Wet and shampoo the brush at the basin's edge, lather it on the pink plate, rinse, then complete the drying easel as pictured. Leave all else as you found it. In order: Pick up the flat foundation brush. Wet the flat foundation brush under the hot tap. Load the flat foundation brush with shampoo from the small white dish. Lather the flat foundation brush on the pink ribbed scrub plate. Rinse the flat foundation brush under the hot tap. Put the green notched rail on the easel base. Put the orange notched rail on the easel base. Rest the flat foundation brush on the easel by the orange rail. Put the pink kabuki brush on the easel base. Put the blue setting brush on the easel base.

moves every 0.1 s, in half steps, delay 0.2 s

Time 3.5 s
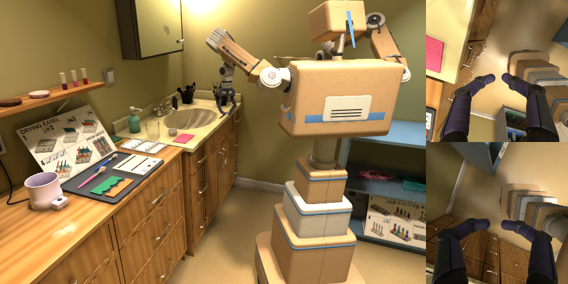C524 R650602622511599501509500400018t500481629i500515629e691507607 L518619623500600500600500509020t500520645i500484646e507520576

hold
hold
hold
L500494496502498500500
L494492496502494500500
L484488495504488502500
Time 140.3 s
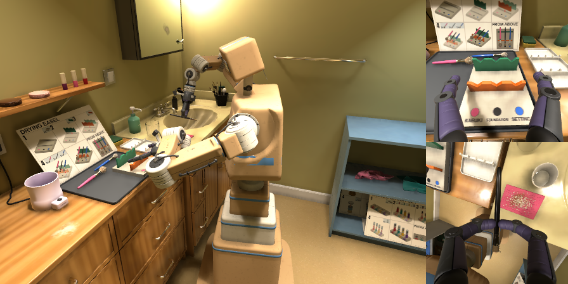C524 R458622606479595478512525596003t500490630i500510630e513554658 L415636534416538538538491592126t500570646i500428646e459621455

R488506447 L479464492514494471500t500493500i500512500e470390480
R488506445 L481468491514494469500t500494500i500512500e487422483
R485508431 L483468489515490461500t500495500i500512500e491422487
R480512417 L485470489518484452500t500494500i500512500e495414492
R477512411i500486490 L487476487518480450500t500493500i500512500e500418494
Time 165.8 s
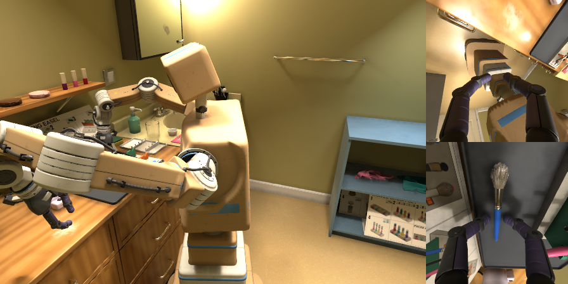C524 R369653543494598483593500464021t500481646i500519647e428571562 L400621403519588543483460590022t500519646i500481647e441552353

Rt500505500
Rt500505500i500494500
Rt500505500i500493499
Rt500505500i500493499
Rt500501500i500492499
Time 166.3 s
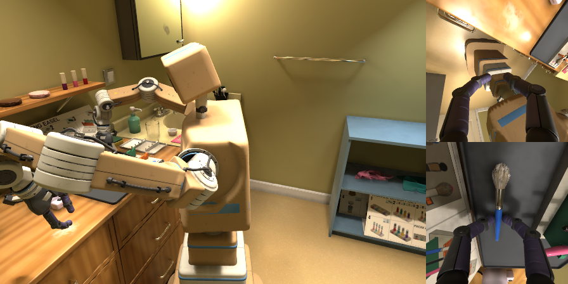C524 R370653543494598483593499464011t500489646i500517648e428571562 L400621403519588543483460590022t500519646i500481647e441552353

Rt500503498i500492497
Rt500507496i500484494
Rt500512494i500478490
Ri500478490
hold
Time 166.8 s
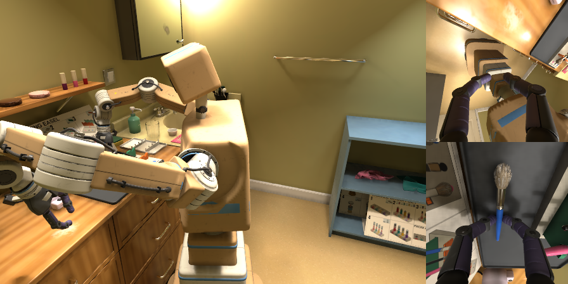C524 R369653543494598483593499464007t500492645i500516647e428571562 L400621403519588543483460590022t500519646i500481647e441552353

hold
R502500502i500480492
hold
hold
R502490502
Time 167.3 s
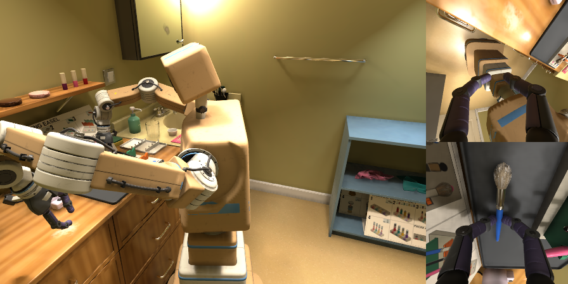C524 R369653543494598483593500464006t500492645i500515646e428571562 L400621403519588543483460590022t500519646i500481647e441552353

R502476502
R502454500
R504436500
R508426499500504500500
R514426501500510502500
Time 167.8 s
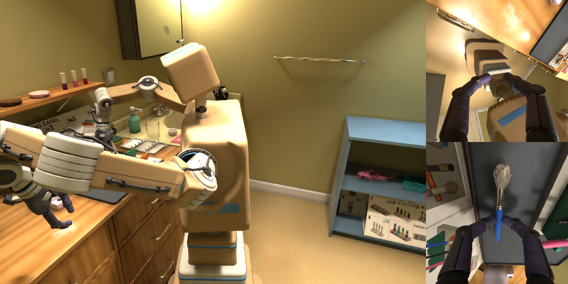C524 R369646544494598483593500464006t500492645i500515647e429567561 L400621404519588543483460590022t500519646i500481647e441552353

R526440504500524502500
R539458507498536504500e538472547
R551474508496550506500e551480568
R559486508495558508500e554496574
R561490509495564508500e553498564
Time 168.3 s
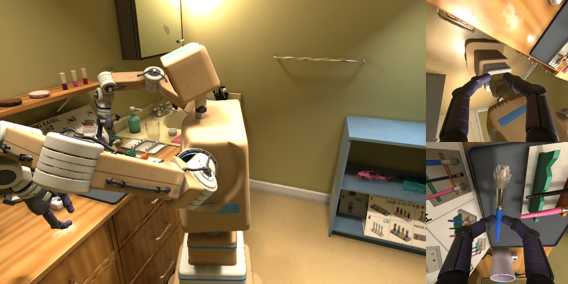C524 R375631544487598485583503444006t500492645i500515647e439558572 L400621403519588543483460590022t500519646i500481647e441552353

R563492509495566508500e550498550
R565492507495566508500e545492537
R563492505494564506500e538488523
R563492505494566506500e531484514
R563494507494566506500e528476504
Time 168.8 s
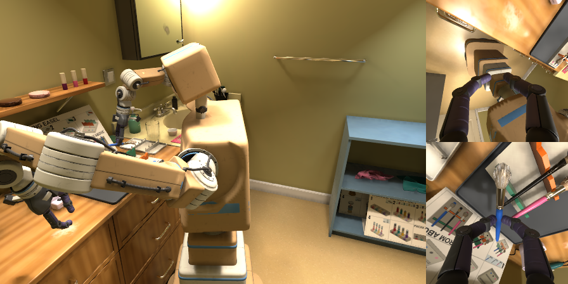C524 R391629547471595494537505407006t500492645i500515647e453556585 L400621404519588543483460590022t500519646i500481647e441552353

R561492507494566506500e522472496
R559494506496562506500e515468489
R551504506496554506500e509470481
R538516503496542504500e497482482
R524532502498524502500
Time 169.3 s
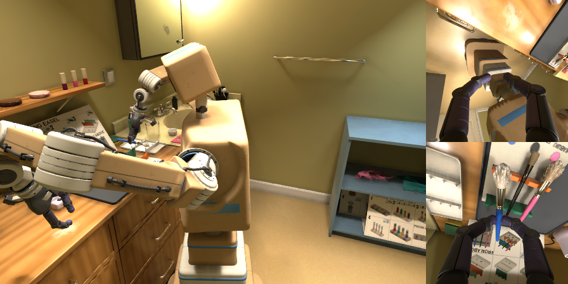C524 R406628549464593509478502402006t500492645i500515647e460549585 L400621404519588543483460590022t500519646i500481647e441552353

R510540501500510500500
R504530502500502498500
hold
hold
R502498498
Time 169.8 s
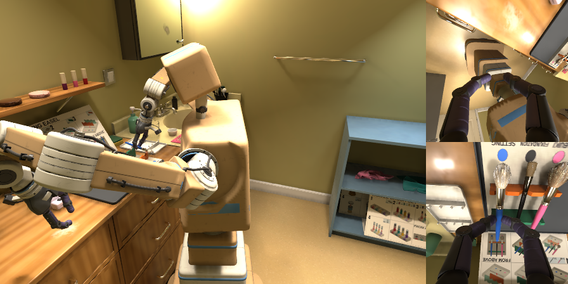C524 R410636550465593514463500407006t500492645i500515647e457551583 L400621404519588543483460590022t500519646i500481647e441552353

hold
hold
R502508500
R504518500
R502520500
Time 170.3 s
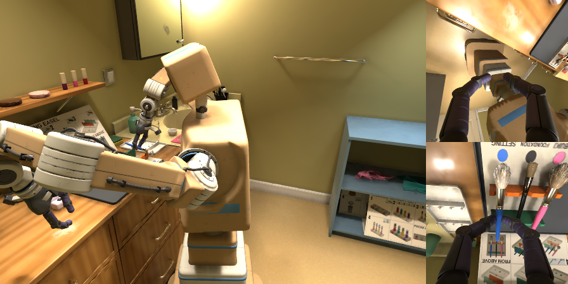C524 R410636550465593514463500407006t500492645i500515647e456551583 L400621404519588543483460590022t500519646i500481647e441552353

R502518500
R502514500
R502508500
R504504502t500512494
R504500502
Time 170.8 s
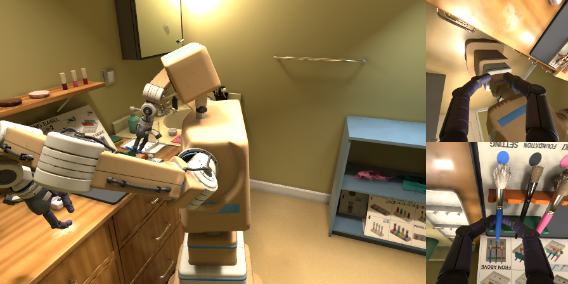C524 R410642550465593514463500407006t500492645i500515647e453554583 L400621404519588543483460590022t500519646i500481647e441552353

Rt500510495i500482493
Rt500512495i500480492
Rt500509496i500485494
Rt500503499i500495499
Rt500499500i500501500
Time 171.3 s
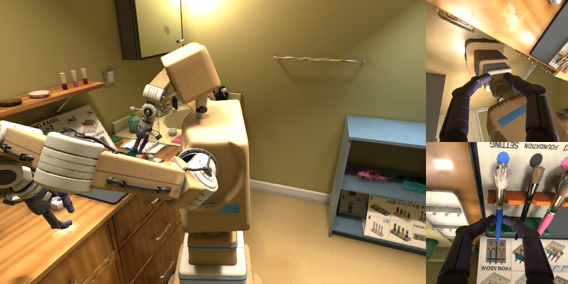C524 R410642550465593514463500407006t500492645i500515647e453554583 L400621403519588543483460590022t500519646i500481647e441552353

Rt500497500i500503500
Rt500495500i500504499
hold
hold
Rt500496500i500499500
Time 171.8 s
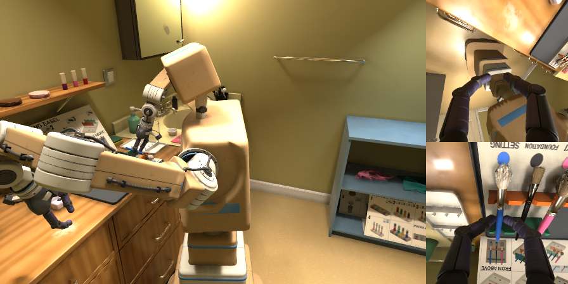C524 R410642550465593514463500407014t500489645i500519647e453554583 L400621404519588543483460590022t500519646i500481647e441552353

Rt500496500i500497500
R502494500t500496500
R502490500i500498500
R502478500
R502466500
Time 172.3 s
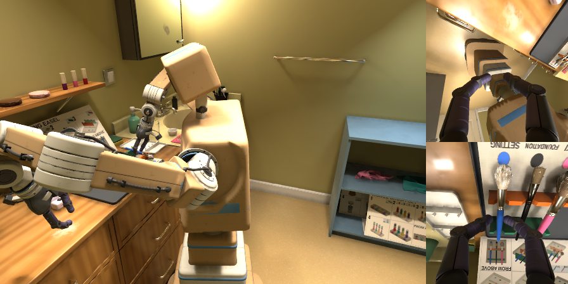C524 R410642550465593514463500407019t500483645i500518647e454553584 L400621404519588543483460590022t500519646i500481647e441552353

R502454498
R499444492e519470490
R494440478e510462475
R489440463e499460462
R482440445e488458445
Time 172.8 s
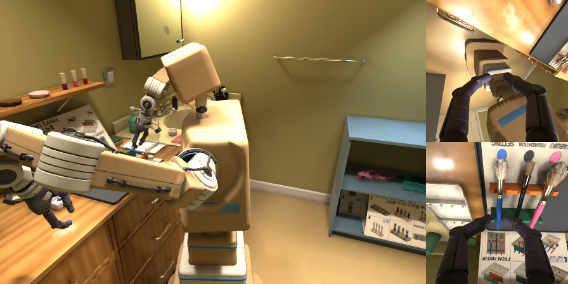C524 R410630549465593514464500407018t500483645i500518647e458547582 L400621404519588543483460590022t500519646i500481647e441552353

R477444436
R487464455
hold
R502498500
hold
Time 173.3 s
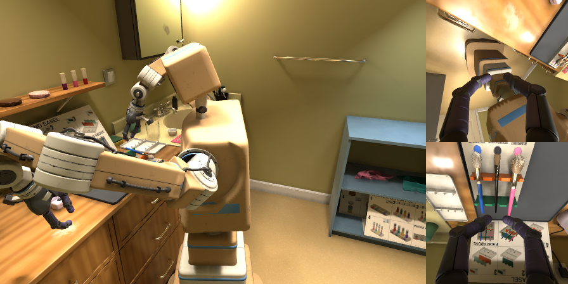C524 R405618536465593514463501407018t500483645i500518647e456539571 L400621403519588543483460590022t500519646i500481647e441552353

hold
hold
hold
hold
hold
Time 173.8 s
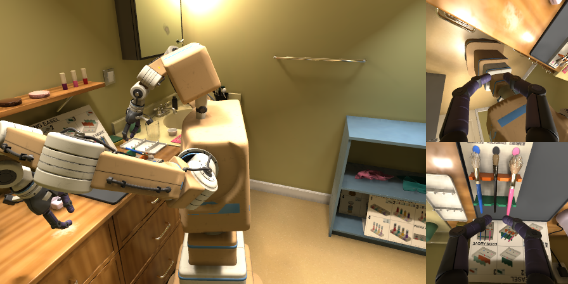C524 R405618536465593514463500407018t500483645i500518647e456539571 L400621403519588543483460590022t500519646i500481647e441552353

hold
hold
hold
hold
hold
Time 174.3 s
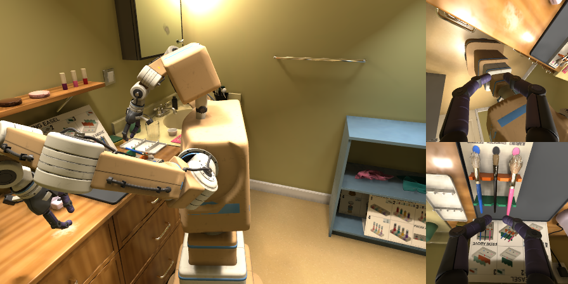C524 R405619536465593514463500407018t500483645i500518647e456539571 L400621403519588543483460590022t500519646i500481647e441552353

hold
hold
hold
hold
hold
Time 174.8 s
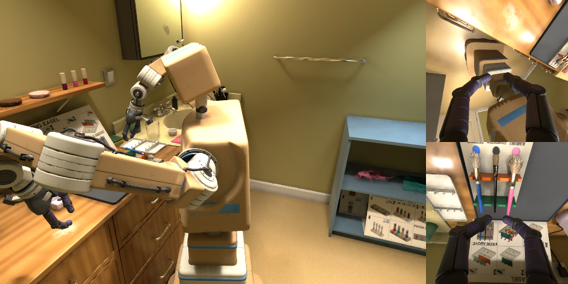C524 R405619536465593514463500407018t500483645i500518647e456539571 L400621403519588543483460590022t500519646i500481647e441552353

done
